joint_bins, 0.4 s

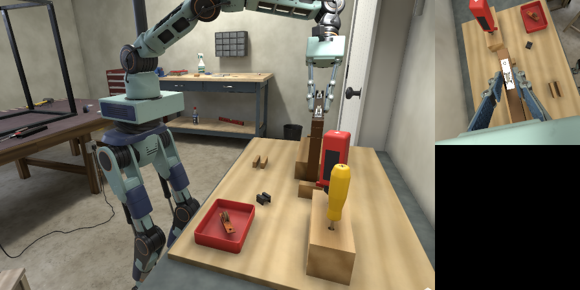R joints 4 59 41 52 -64 88 -71, 699 4 252, 10 -49 -86, -98 -20 0, 25. Torso joints 415. Camera 835 -728 398, -50 79 -35, 85 53 -3

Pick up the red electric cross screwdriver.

129 128 131 127 126 130 127 47 129
